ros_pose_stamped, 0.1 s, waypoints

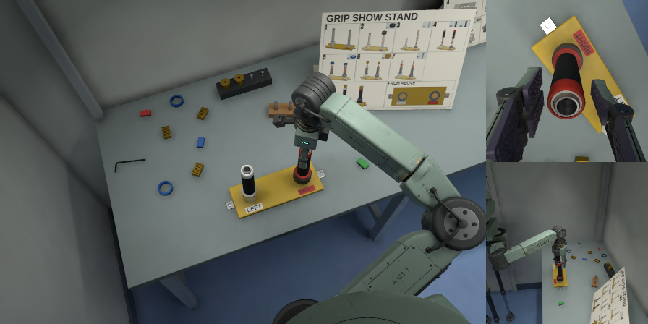R 647 -186 966, 0 -1 -100, -82 57 0, 49. Base. Camera 186 81 1893, 47 -10 -88, -32 -95 -6
pose: {position: {x: 0.6475, y: -0.1859, z: 0.9658}, orientation: {x: 0.464, y: -0.886, z: 0.003, w: 0.001}}
gripper: {position: 0.0492}
base: {forward: 0.0000, left: 0.0000, turn_left: 0.000}

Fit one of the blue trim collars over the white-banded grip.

pose: {position: {x: 0.6541, y: -0.1796, z: 1.0296}, orientation: {x: 0.464, y: -0.886, z: 0.003, w: 0.001}}
base: {forward: -0.0001, left: 0.0000, turn_left: 0.000}
